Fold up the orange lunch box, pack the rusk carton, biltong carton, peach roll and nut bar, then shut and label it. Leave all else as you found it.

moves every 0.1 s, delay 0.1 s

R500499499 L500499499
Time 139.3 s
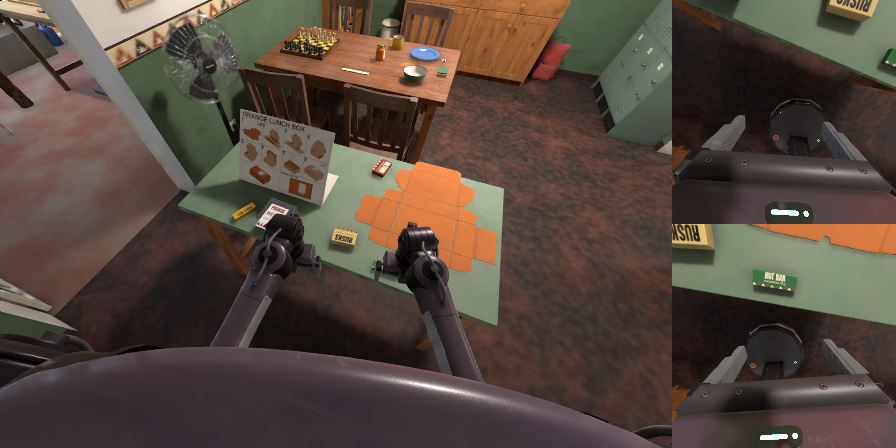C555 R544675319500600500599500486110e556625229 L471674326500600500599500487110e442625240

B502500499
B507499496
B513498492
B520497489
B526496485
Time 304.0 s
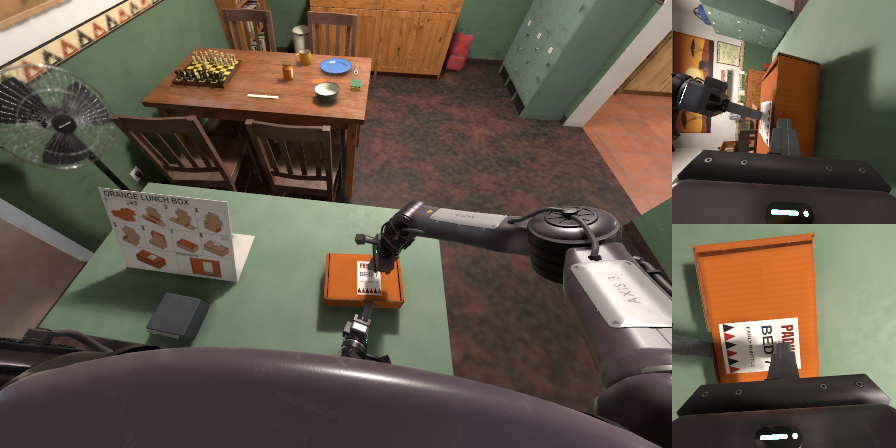C555 R527694336476597502504499600000e582578292 L526698309539529588498595469000e448625248

R498504464e514502492
R498504464e512503492
R498503466e510501494
R498503470e509501494
R499502480
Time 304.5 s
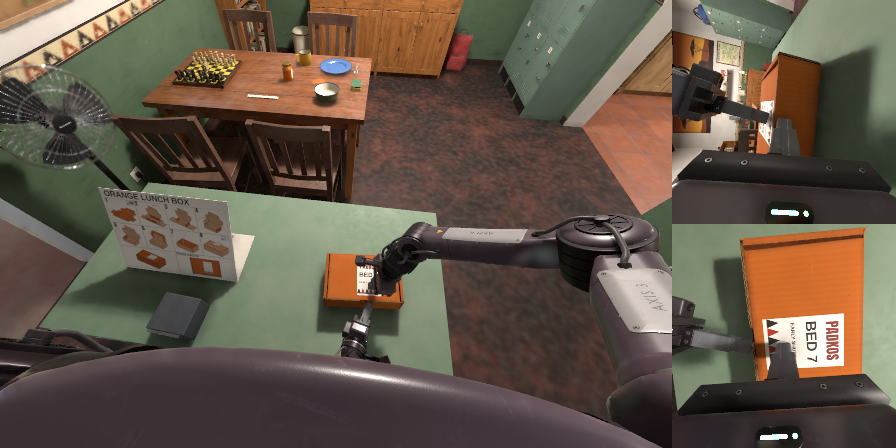C555 R526694320476597502504499600000e590577289 L525698309538529588498595469000e447625249

hold
hold
hold
R505484497499500500540 L491493488500500500540
R513467495499500500540 L481485477500500500540
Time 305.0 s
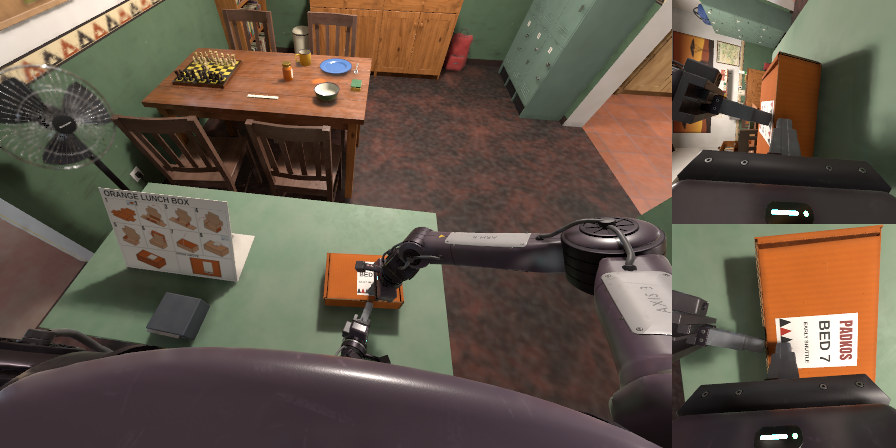C555 R526694316476597501504500600000e592577287 L525697308538529588498595469000e448625249

R528463495500500500540 L467479477500500500540
R542468492500500500540 L456474484501500500540
R549471491500500500540e537473474 L452473488501500500540e444489499
R548474492500500500534e532475472 L455474490500500499540e448485490
R539479493e524482475 L463478492500500499527e459485490
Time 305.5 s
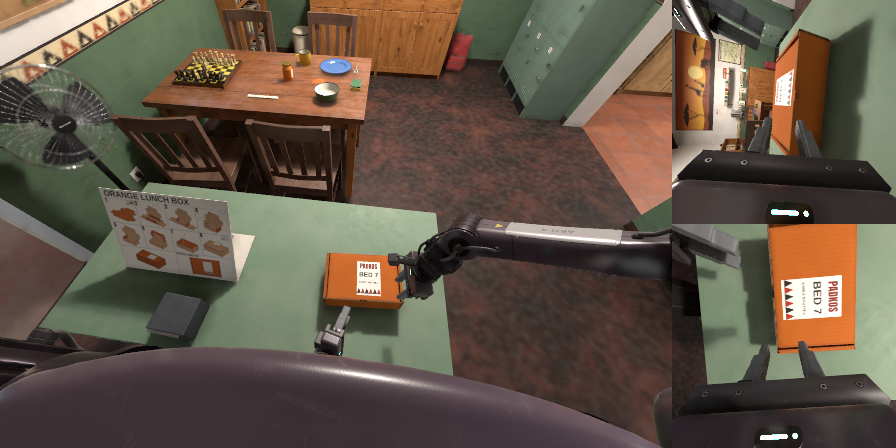C555 R547676313476597501504500600048e609564278 L504685299538529588498595469041e423622248

R528484494e516488481 L473484494e473488492
R514492497e508494491 L485492497e487494495
R504498499
hold
hold
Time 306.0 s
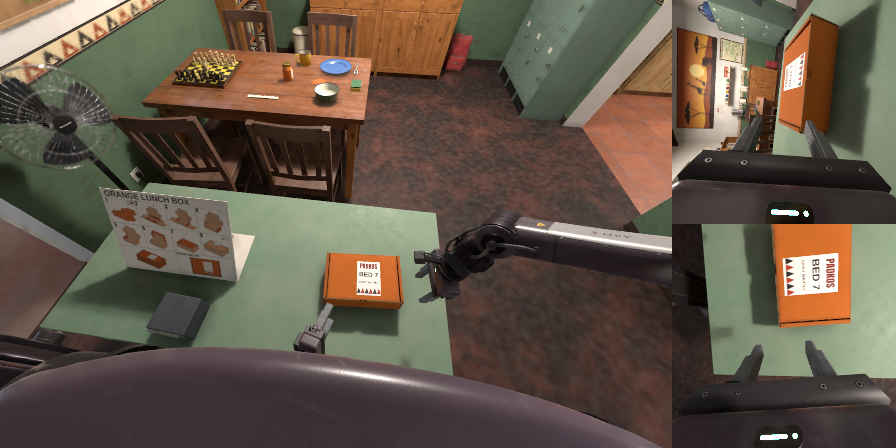C555 R557670311476597501504500600060e617558269 L495679298538529588499595469060e409617245

hold
hold
L499500497
R499499499 L499500497
hold
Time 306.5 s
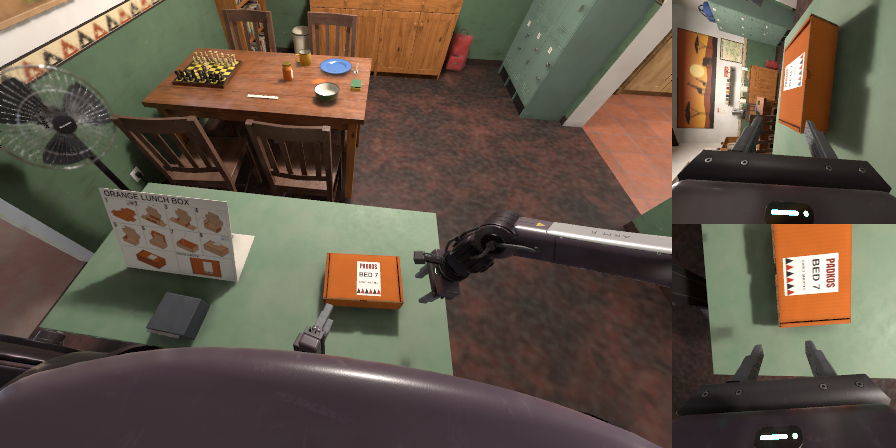C555 R557670311476597501504500600060e617558269 L495679297538529588499595469060e409617244

hold
R499499499
hold
hold
hold
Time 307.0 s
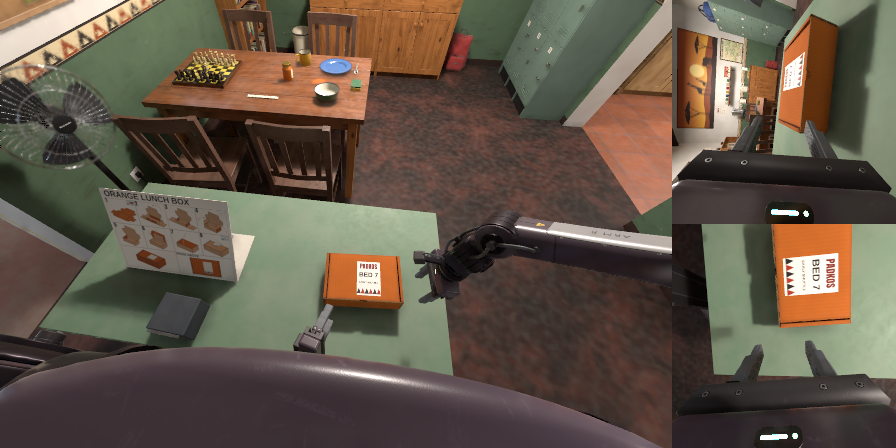C555 R557670311476597501504500600060e617558269 L495679297538529588499595469060e409617244

hold
hold
hold
hold
hold
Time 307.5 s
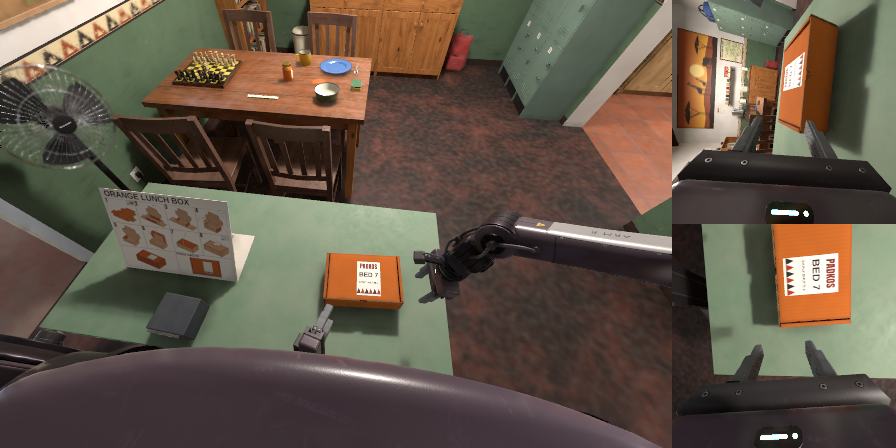C555 R557670311476597501504500600060e617558269 L495679297538529588499595469060e409617244

done
